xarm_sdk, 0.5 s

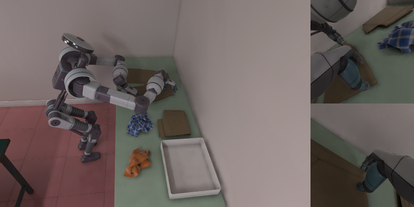R 904 -185 47, 0 -1 -100, 96 -30 0, 52, tips 21 21 153, 30 94 155, 6 94 154. L 506 -180 44, -1 0 -100, -95 31 1, 72, tips 21 -11 153, 30 -104 155, 6 -103 155. Base. Camera 30 -1538 1371, 34 64 -69, 91 -42 6
right.set_servo_cartesian([903.8, -185.1, 46.6, 179.8, 0.2, 72.8])
right.set_gripper_position(372)
right.move_thumb(21.4, 21.5, 153.5)
right.move_index(29.8, 94.0, 154.5)
right.move_middle(6.2, 94.0, 154.4)
left.set_servo_cartesian([506.1, -179.7, 43.6, 179.4, -0.4, -107.9])
left.set_gripper_position(514)
left.move_thumb(21.5, -11.2, 153.4)
left.move_index(29.5, -104.3, 154.9)
left.move_middle(6.1, -102.9, 154.6)
base.move(0.0, 0.0, 0.0)

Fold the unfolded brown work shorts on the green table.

right.set_servo_cartesian([904.5, -186.2, 35.6, 179.8, 0.2, 72.8])
right.set_gripper_position(373)
right.move_thumb(20.9, 21.5, 153.5)
right.move_index(29.8, 93.7, 154.5)
right.move_middle(6.1, 93.9, 154.5)
left.set_servo_cartesian([505.1, -182.3, 27.9, 179.4, -0.5, -107.8])
left.set_gripper_position(399)
left.move_thumb(21.4, -19.1, 153.4)
left.move_index(29.5, -95.4, 154.9)
left.move_middle(6.2, -94.8, 154.7)
